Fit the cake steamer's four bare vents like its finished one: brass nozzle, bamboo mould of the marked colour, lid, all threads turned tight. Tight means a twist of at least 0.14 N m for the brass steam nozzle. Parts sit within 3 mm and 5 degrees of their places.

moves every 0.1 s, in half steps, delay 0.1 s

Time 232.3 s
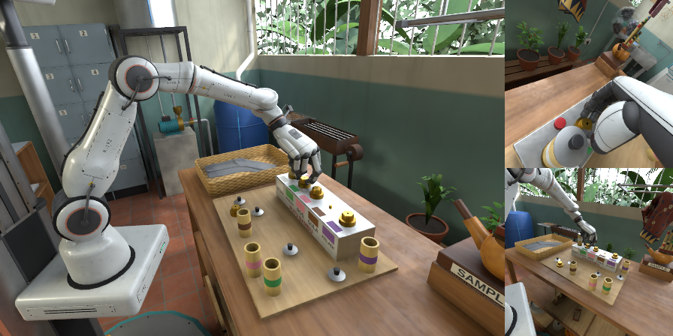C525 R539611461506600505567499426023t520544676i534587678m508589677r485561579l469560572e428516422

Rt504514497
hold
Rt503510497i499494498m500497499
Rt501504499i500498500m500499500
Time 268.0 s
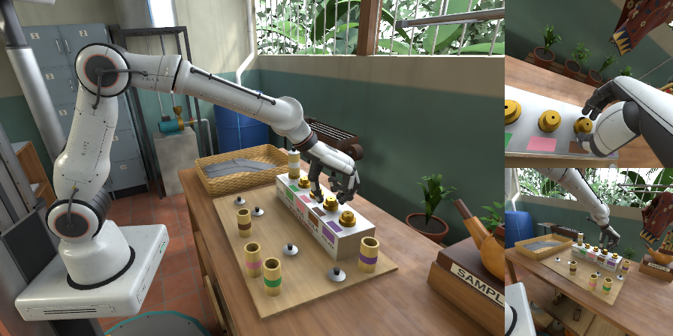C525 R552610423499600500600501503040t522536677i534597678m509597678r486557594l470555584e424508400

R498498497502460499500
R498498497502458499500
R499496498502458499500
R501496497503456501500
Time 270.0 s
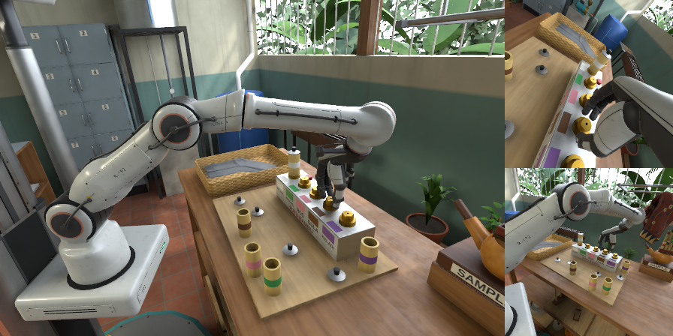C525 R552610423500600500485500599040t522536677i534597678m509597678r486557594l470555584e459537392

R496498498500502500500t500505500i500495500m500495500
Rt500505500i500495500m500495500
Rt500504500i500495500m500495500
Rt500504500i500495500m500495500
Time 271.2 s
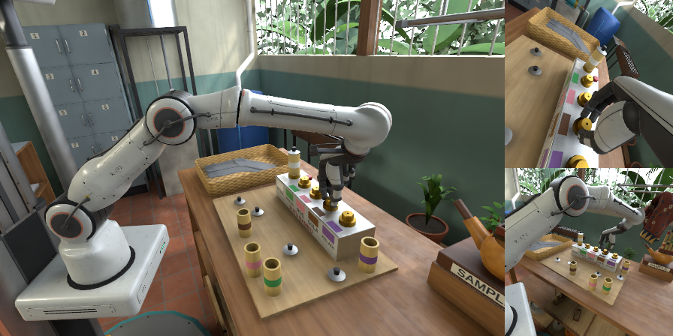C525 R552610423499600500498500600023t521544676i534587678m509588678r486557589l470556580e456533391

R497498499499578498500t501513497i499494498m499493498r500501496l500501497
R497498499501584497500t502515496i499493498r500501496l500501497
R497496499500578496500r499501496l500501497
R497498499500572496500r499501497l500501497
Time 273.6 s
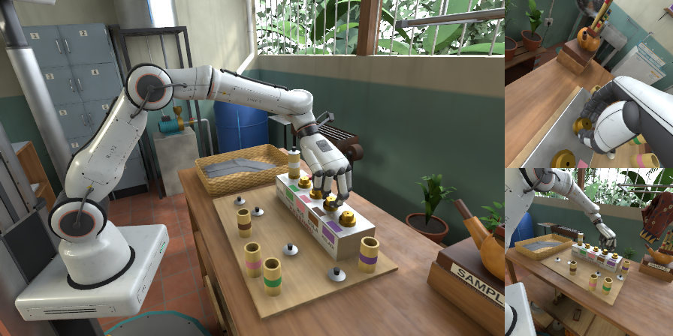C525 R552610423502600500536500407023t521544676i534587678m509588678r485561579l469560572e441521414

R497498499499548503500
R497498499501526502500
hold
hold
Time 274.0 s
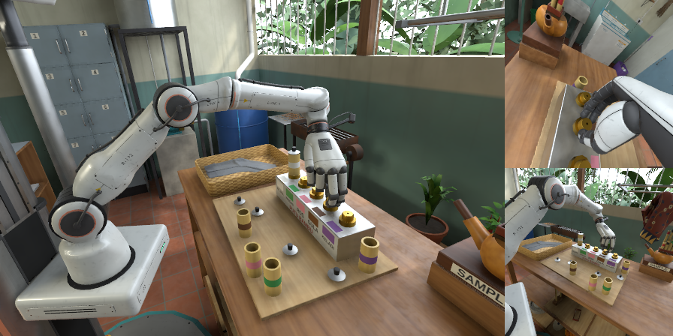C525 R552610423502600499499499400022t521544676i534587678m509588678r485561579l469560572e451533418

Rt502513497m500494498
Rt501506499i499497499m500497499
R497496499501502502500t500499500i500501500m500501500
R497498499501500502500
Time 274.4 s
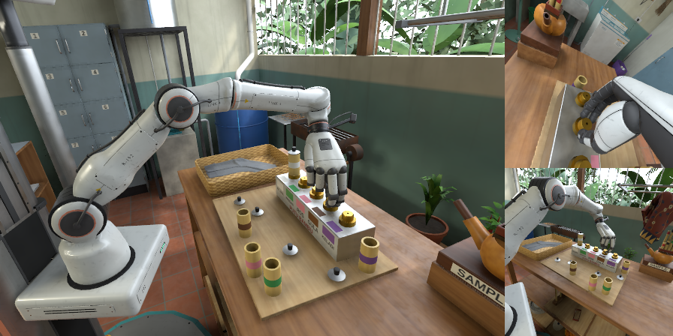C525 R552610423501600500499500400023t521543677i534588678m509589678r485561579l469560572e451533418

R497498499500486500500t500498500i500501500m500501500
R496498498500470500500t500498500i500502500m500502500
R496496498500448500500t500496500i500504500m500504500
R499496498500430500500t500494500i500508500m500507500r500498506l501498505
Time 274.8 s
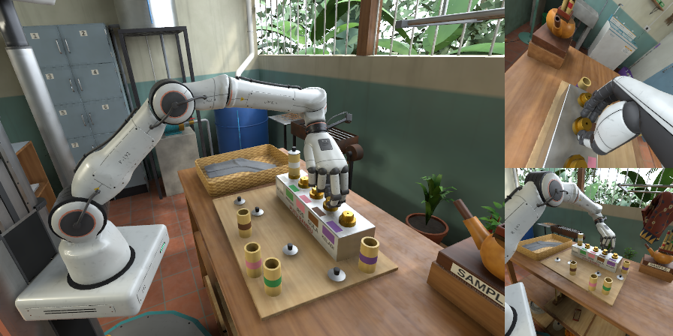C525 R552611423500600500514500401028t521541677i534590678m509591678r485561579l469560572e449530418

R496496498501422497500t500496500i500506500m500505500r500498505l500498504
R496498498501418497500r501497510l500497508
R496496498502414499500r500500506l500500505
R498496497502412499500r500500505l500501504
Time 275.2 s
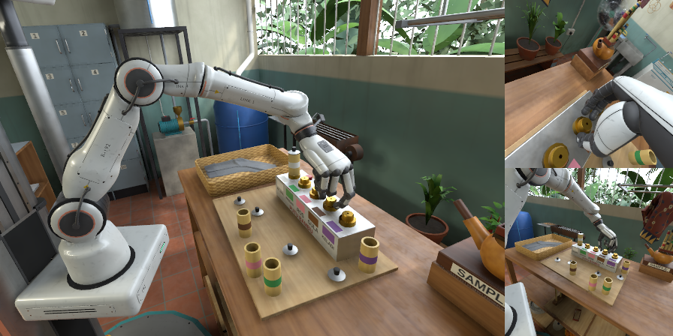C525 R552611423499600499574500432039t521536677i534597678m509597678r486558589l469557580e432514409

R498496497502420496500r500500503l501500502
R496496498502432496500l501500502
R496496498503440498500i499500500r500499502
R498498497502448499500r500499502l501499502
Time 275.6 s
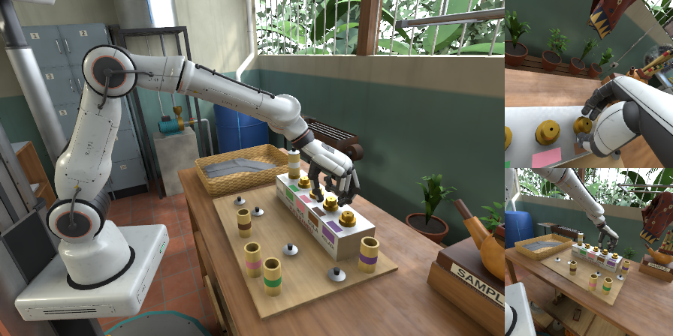C525 R552611423499600500597500475039t521536677i534597678m509597678r486558592l469557582e425509403

R500496496502456499500
R498496497503460498500
R500496496503462498500l500499501
R500498496502462499500
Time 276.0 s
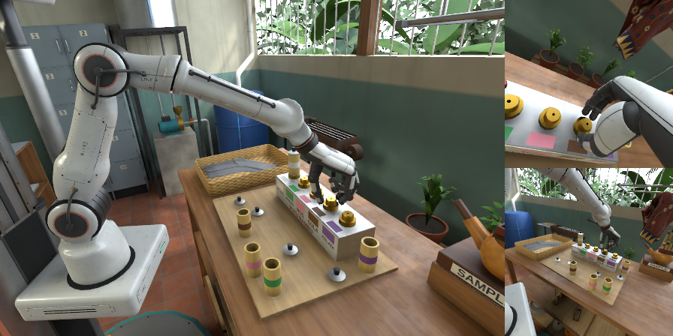C525 R552610423500600500600500509039t521536677i533597678m509597678r486557594l470556584e424508399

R498500497502460499500
R496500498503460501500
R499496498503458501500
R499496498503456501500
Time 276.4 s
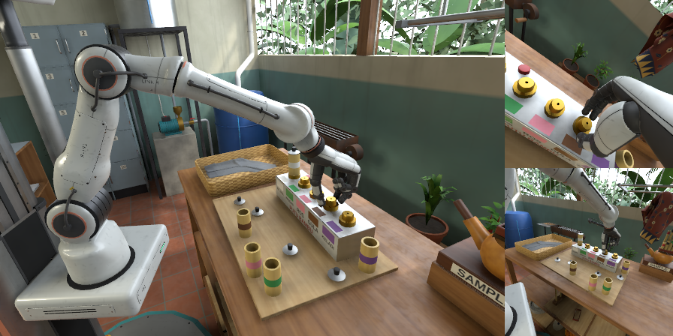C525 R552611423500600500592500538039t521536677i533597678m509597678r486557594l469555585e426509397

R499498498502452499500
R499498498502444499500
R499498498503436501500
R501500497504428502500
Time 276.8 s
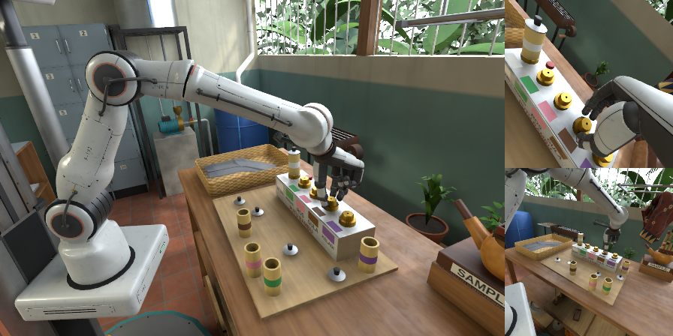C525 R552610423501600499570500571039t521536677i533597678m509597678r486557594l469555585e432512394

R499500498502422503500
R498500497501418502500
R499498498501422502500
R499498498502432503500
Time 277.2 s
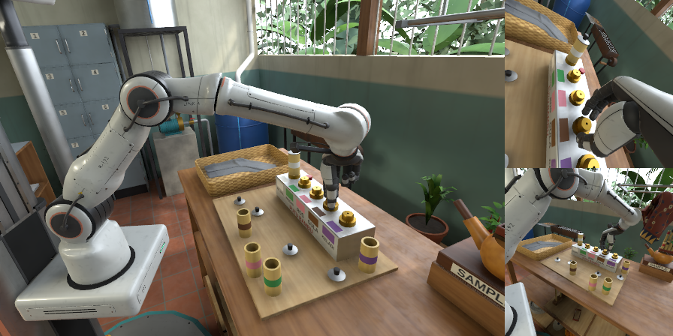C525 R552610422501600500519500598039t521536677i533597678m509597678r486557594l469555585e447523391

R497500499500450504500
R497500499500466504500
hold
R497500499
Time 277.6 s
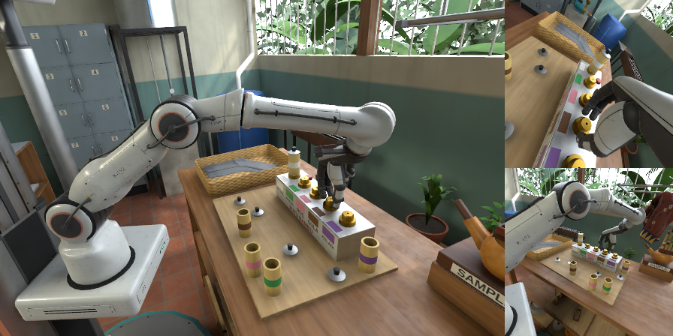C525 R552610422500600500485500599039t521536677i533597678m509597678r486557594l469555585e459536392

hold
R497498499500500500500
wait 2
Rt500504500i500495500m500495500
R499498498t500505500i500494500
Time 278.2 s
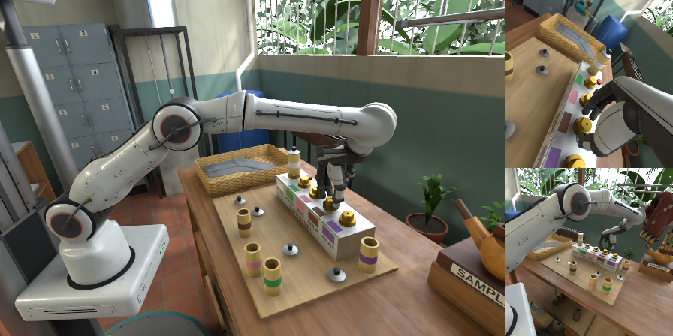C525 R552610423499600500485500599039t521536677i533597678m509597678r486557594l469555585e459537392

R499498498500502500500i500494500m500495500
Rt500504500i500494500m500495500
Rt500504500i500494500m500495500
Rt500504500i500494500m500495500
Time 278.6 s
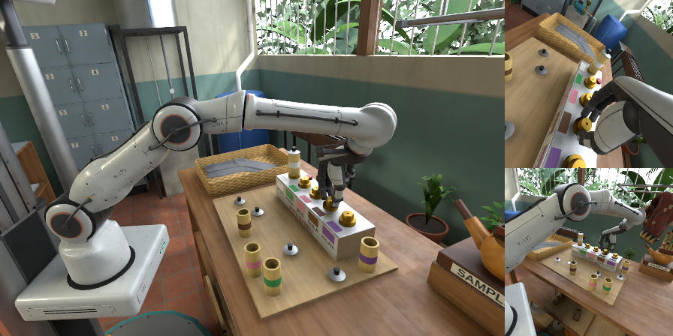C525 R552610422499600500486500599026t521542677i533589679m509590678r486557594l469555585e459537392

R497498499500502500500t500502499i500498499m500498499
Rt501508498i499496498m500497498r500501497l501501498
Rt502514496i499494497m500494497r500500496l501501496
R499498498500504500500t502515496i499493498r500500496
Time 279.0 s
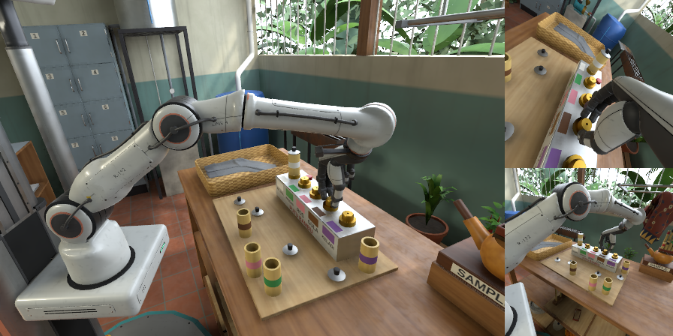C525 R552610423499600500487500599024t521543676i534588678m509588678r486557592l470556583e459537392

R499498498500516500500i499492498m499493497r500500496l501501496
R497498499502530499500r500500496l501501497
R497496499501546497500r500501496l501501497
R497496499499562498500r500501496l500501497
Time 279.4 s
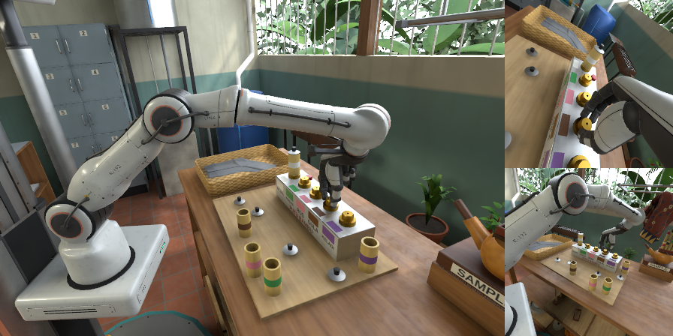C525 R552611422499600500503500600022t521544676i534587678m508588677r486557587l470557579e456533391

R497498499499574498500
R497496499498582497500r499501496l500501497
R497496499500578496500
R497496499500572496500r499501497l500501497
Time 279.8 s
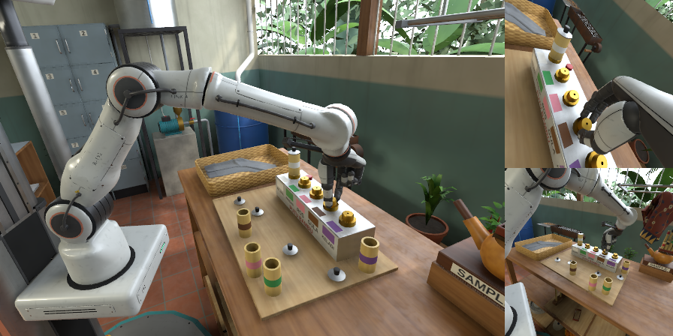C525 R552611423498600500557501582022t521544676i534587678m508588677r486558583l469559575e441519392

R499496498498564497500
R499498498498556497500r500502498
R497498499498552497500
R497498499497546499500
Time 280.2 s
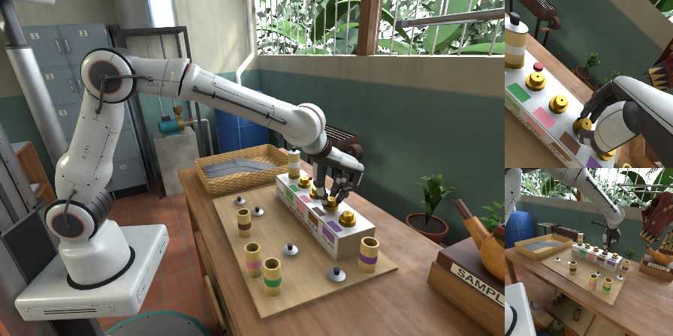C525 R552611423499600501588500548022t522544676i534587678m508588677r486560580l469559573e430511395

R500498500497542499500
R499498498499540498500
R497496499499540498500
R497498499498540501500
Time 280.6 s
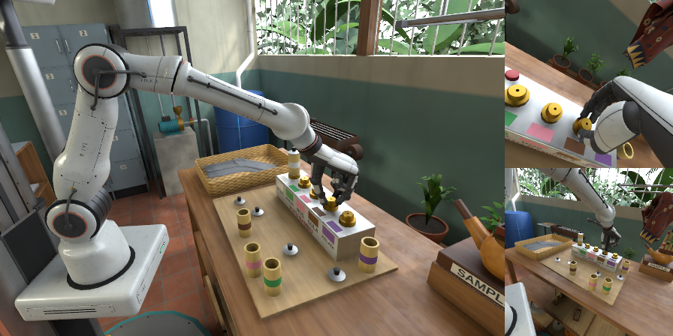C525 R552611423500600501598500517022t522544676i534587678m508587677r486560580l469559573e425509398

R497498499498540501500
R497498499499542498500
R497498499499548498500
R500498500498554501500
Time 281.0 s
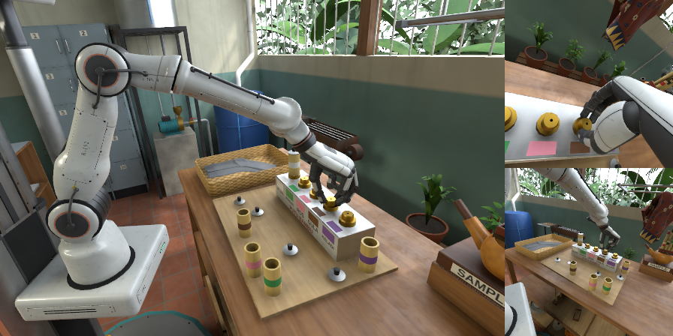C525 R552611423500600501599500486022t521544676i534587678m508587677r486560580l469559573e424508400

R500498500498562501500
R499498498498574501500
R499498498498586501500
R499498498498592501500
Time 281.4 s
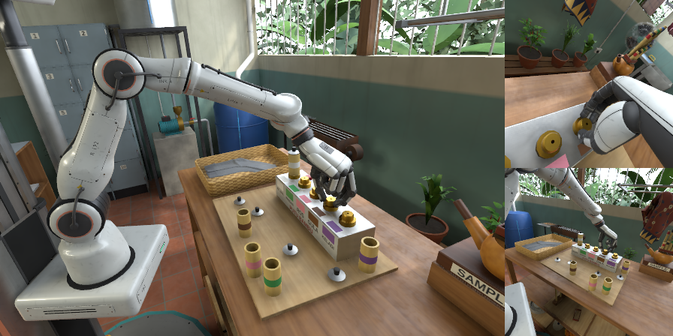C525 R552611423500600501579500439022t521543676i534587678m508587677r486560580l469559573e428511406

R499498498498588501500
R497498499499584503500
R497498499499580503500
R497498499499562503500
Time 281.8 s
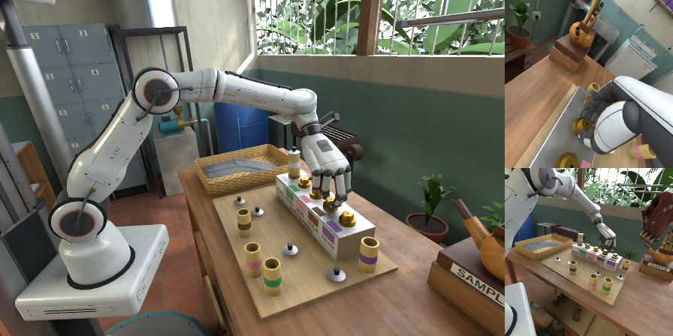C525 R552611423501600500526500403022t521543676i534586678m508587677r486560580l469559573e442522415

R497498499502542503500
R497498499502524503500
Rt502515496m501495498r499501499
hold
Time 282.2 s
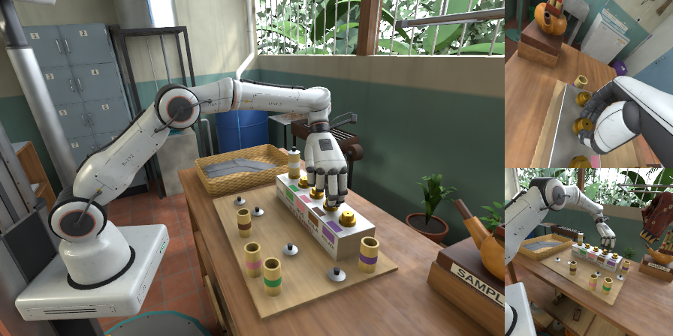C525 R552611423500600500499500400022t521543676i534586678m508587677r486560580l469559573e451533418

hold
Rt501508498i499496499m500497499
Rt500501500i500499500m499499500r501500500
R497498499500502500500t500499500i500501500m499501500
R497498499500500500500t500498500i500501500m500501500
R496498498500486500500t500498500i500502500m500502500
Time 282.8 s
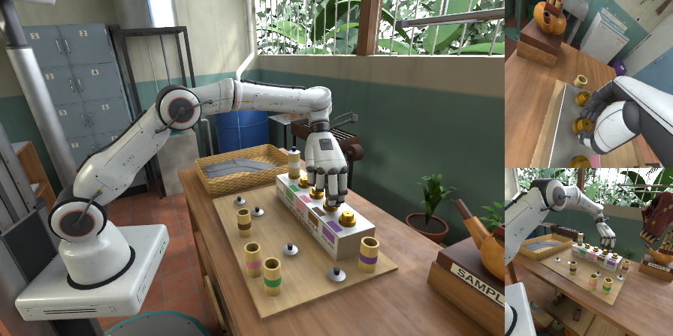C525 R552611423500600500498500400025t521542677i534588679m509589678r486560580l469559573e452534419

R496498498500468500500t500497500i500502500m500503500r499500500
R497496499500448500500t500494500i499509500m500507500r500498503l500499502
R499496498502432499500i499507500r500497509l500499505
R497496499502422499500t501498500r500499507l500498505
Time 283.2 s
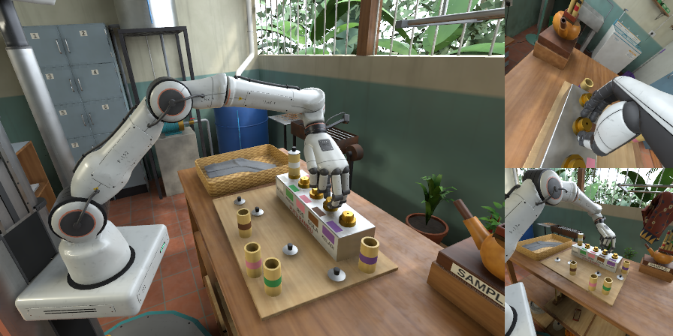C525 R552611423499600499521499402032t521539676i534592678m509593678r486560580l469559573e446527417

R496496498502416499500r500499504l502496505
R496496498501414497500r500500503l501497505
R496496498501414497500l501499506
R496496498501420497500r500500503
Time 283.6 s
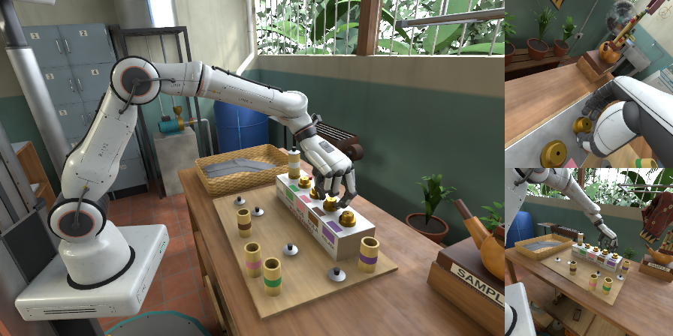C525 R552611423499600499574501433039t521537676i533596679m509597678r486558588l470555580e432514409

R498496497503432498500r499500503
R498496497503440498500r499500503
R498496497503448498500r500500503
R498496497503454498500
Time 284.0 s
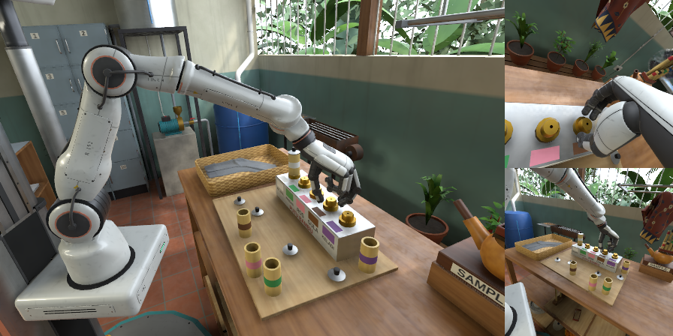C525 R552611423499600499598501481039t521537676i533596679m509597678r486558592l470556584e425509402

R498496497502458499500
R498496497502460499500
R498498497502460499500
R498498497502460499500
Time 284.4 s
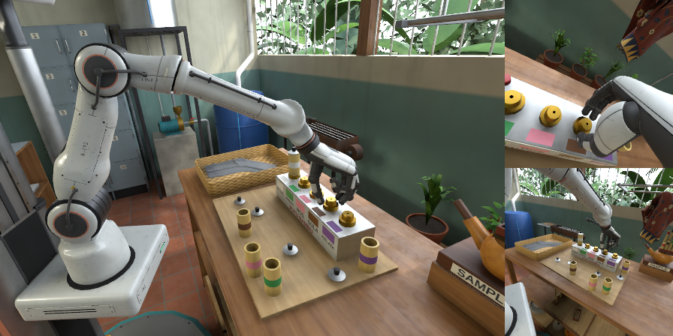C525 R552611423499600499599501514039t521537676i533596679m509597678r486558594l470556584e425509399

R499498498502458499500
R499496498503456501500
R499496498503454501500
R501498497504450500500
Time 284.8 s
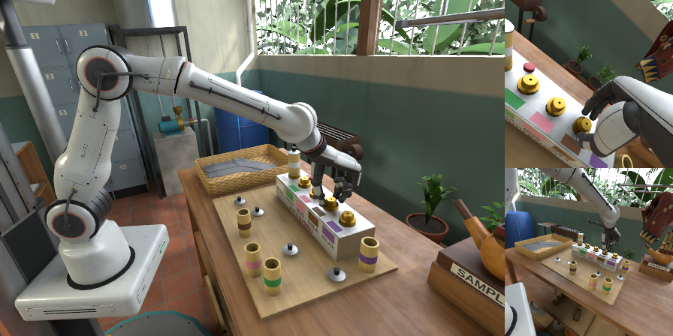C525 R552611423500600498589501545039t521537676i533596679m509597678r486558594l470556584e428510396

R499498498503440501500
R499498498503434501500
R499498498503426501500
R498498497501420502500
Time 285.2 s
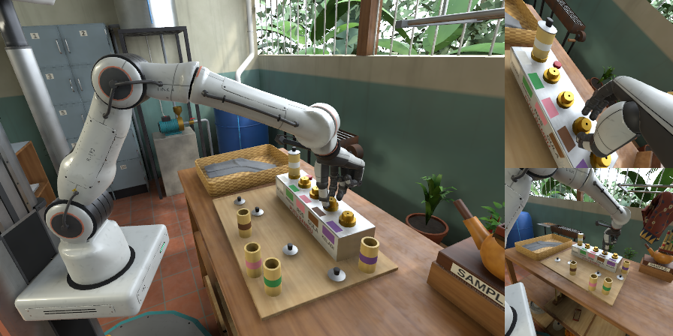C525 R552610423501600499562501578039t521537676i533596679m509597678r486558594l470556584e436515393

R498500497501420502500
R499500498502424503500
R499500498502436503500
R497500499502454503500
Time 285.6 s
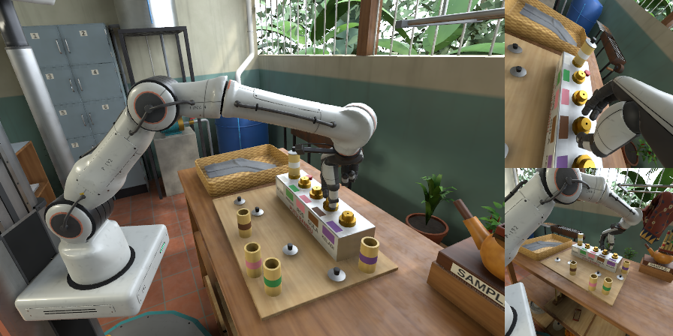C525 R552610422502600499508501600039t521537676i533596679m509597678r486558594l470556584e452528391

R496498500500474504500
R498498501499490503500
hold
hold
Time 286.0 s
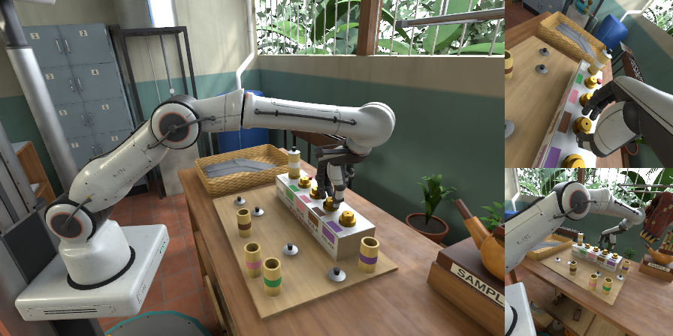C525 R552610423501600500485500599039t521537676i533596679m509597678r486558594l470556584e459537392

R496500498i500498499m500499500
R496500498t500504500i500493499m500495500
Ri500494500
R497500499t500504500m500495500
